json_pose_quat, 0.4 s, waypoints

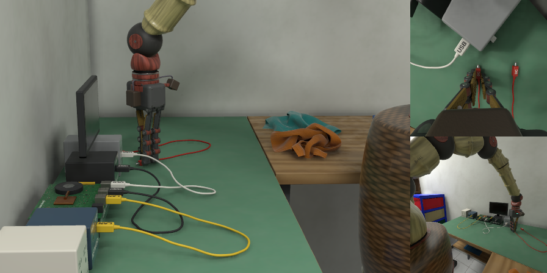R 693 199 22, 0 0 -100, 100 -8 0, 11. Base. Camera -336 1111 432, 65 -71 -26, -74 -68 0
{"arm": {"position": [0.693, 0.199, 0.022], "rotation": [0.001, -0.736, -0.677, -0.001], "gripper": 0.011}, "base": [0.000, 0.000, 0.000]}

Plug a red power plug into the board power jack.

{"arm": {"position": [0.675, 0.200, 0.077], "rotation": [0.000, -0.751, -0.661, -0.001], "gripper": 0.000}}
